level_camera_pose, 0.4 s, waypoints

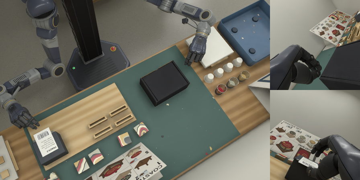R -422 1096 245, 69 52 -51, 31 -84 -44, 34, tips 15 22 125, 23 71 125, 6 71 126, -10 40 66, -21 39 60. L 302 1060 555, -20 82 -53, 29 57 77, 0, tips 15 -41 124, 24 -50 125, 7 -50 125, -10 -40 61, -21 -40 55. Base. Camera 1211, 3 93 36, 100 -3 0
R394774311569552449531416456034t500500500i500500500m500500500r500500500l500500500 L575765389480582447529557577000t500500500i500500500m500500500r500500500l500500500 B500500500

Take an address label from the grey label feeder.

R398780306572540443522410463015t500509500i500490501m500488500 L575765389480582447529557577001t500496499i499502499m500501499r500499499l500500499
